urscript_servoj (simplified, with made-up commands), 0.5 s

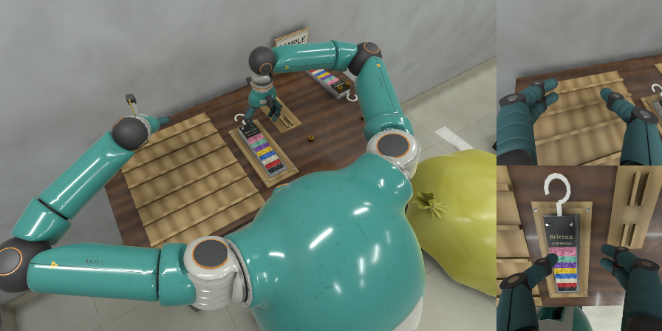R joints 101 60 -62 110 -83 99 -17, 454 -136 89, 0 -2 -100, 1 -100 2, 64, tips 0 -41 146, 12 40 147, -12 40 147. L joints 94 86 -56 127 -115 62 -33, 558 194 185, 72 -23 -65, -30 -95 1, 63, tips 0 41 146, 12 -40 147, -12 -40 146. Torso joints 428. Base. Camera -96 240 811, 49 -28 -83, -53 -85 -3
right: servoj([1.7708, 1.0413, -1.0828, 1.9237, -1.4562, 1.7234, -0.2961])
right: rq_move(126)
right: set_thumb([0.000, -0.041, 0.146])
right: set_index([0.012, 0.040, 0.147])
right: set_middle([-0.012, 0.040, 0.147])
left: servoj([1.6468, 1.4927, -0.9820, 2.2160, -2.0050, 1.0896, -0.5833])
left: rq_move(127)
left: set_thumb([0.000, 0.041, 0.146])
left: set_index([0.012, -0.040, 0.147])
left: set_middle([-0.012, -0.040, 0.146])
set_torso([0.428])
set_base([0.000, 0.000, 0.0000])

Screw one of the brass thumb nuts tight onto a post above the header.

right: servoj([1.6295, 1.4205, -0.9719, 2.2464, -1.3512, 1.6630, -0.5994])
right: rq_move(124)
left: servoj([1.6489, 1.4922, -0.9818, 2.2165, -2.0052, 1.0927, -0.5829])
left: rq_move(126)
set_base([0.000, 0.000, 0.0001])
